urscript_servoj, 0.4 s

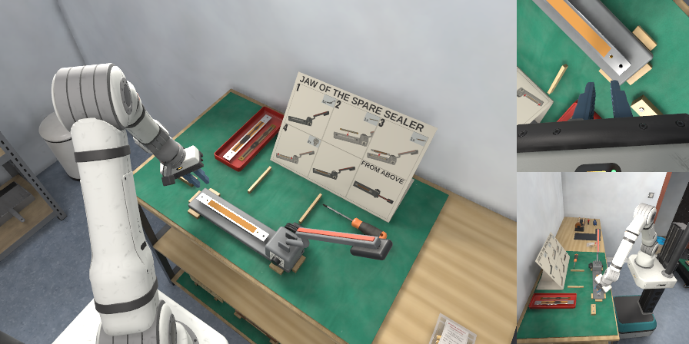R joints -41 35 115 -43 38 36, 485 241 101, 27 -31 -91, -60 69 -42, 20. Torso joints 532. Base. Camera 31 -288 978, 51 36 -78, 55 -84 -3
servoj([-0.7080, 0.6172, 2.0045, -0.7483, 0.6582, 0.6235])
rq_move(208)
set_torso([0.532])
set_base([0.000, 0.000, 0.0000])

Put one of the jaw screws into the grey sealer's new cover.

servoj([-0.7666, 0.6429, 1.9869, -0.9088, 0.5789, -0.0703])
set_base([0.000, 0.000, -0.0001])
